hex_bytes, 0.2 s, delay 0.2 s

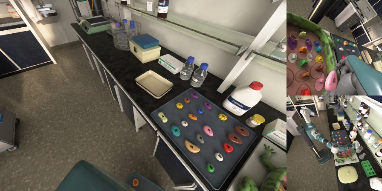R 610 508 26, 4 98 19, -99 1 15, 39, tips 15 9 125, 15 81 125, 6 44 65, -10 42 58, -22 41 53. Base. Head 27 49. Camera 602, 0 76 65, 100 0 0

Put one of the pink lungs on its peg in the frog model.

80C81584B800800800C1E800800800800800800800800800800800800800800800800800800800800
